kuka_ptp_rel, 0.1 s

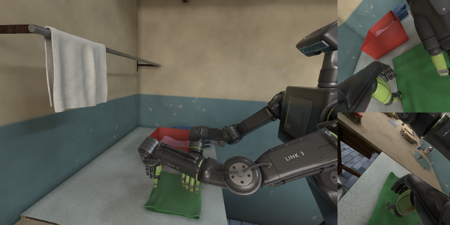R joints 46 11 -55 87 63 -74 -32, 440 70 51, 0 0 -100, 4 100 0, 35, tips 15 22 124, 21 72 125, 4 72 125, -12 72 121, -27 75 109. L joints 58 10 -39 45 70 -76 -63, 606 78 48, 0 0 -100, -20 98 0, 42, tips 15 -19 124, 21 -75 125, 4 -76 125, -12 -76 122, -28 -78 109. Torso joints 477. Base. Camera 415 694 487, 23 -95 -21, -97 -24 4

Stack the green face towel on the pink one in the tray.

R: PTP_REL {A1 -0.38, A2 -0.12, A3 -0.19, A4 -0.44, A5 -0.24, A6 0.51, A7 -0.38}
R: GRIP(35.4)
L: PTP_REL {A1 0.07, A2 -0.43, A3 0.19, A4 -1.52, A5 0.27, A6 0.28, A7 -1.04}
L: GRIP(41.8)
